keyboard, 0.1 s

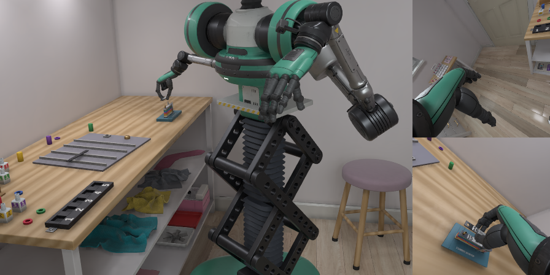R -221 466 2086, -4 100 1, -97 -4 23, 9, tips 15 35 124, 23 59 126, 6 59 125, -10 43 56, -22 42 51. L 158 243 917, 0 100 0, 79 0 62, 96, tips 15 12 123, 21 -106 124, 4 -106 125, -13 -107 122, -28 -104 102. Base. Camera 576, -1 31 95, 100 4 0

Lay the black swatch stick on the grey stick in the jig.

R> d2 f1 w2 x9
